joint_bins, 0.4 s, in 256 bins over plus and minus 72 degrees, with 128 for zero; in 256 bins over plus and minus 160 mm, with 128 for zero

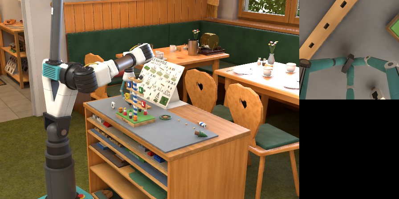R joints 110 5 -117 66 -68 72 55, 616 94 807, 0 0 -100, -100 0 0, 8, tips 0 -12 199, 7 7 197, -7 7 197. Torso joints 241. Base. Camera -986 -1655 1628, 68 66 -32, 70 -72 0

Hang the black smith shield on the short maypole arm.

139 133 133 133 133 139 133 0 128 128 128 129 127 128 127 127 128 128 128 128 128
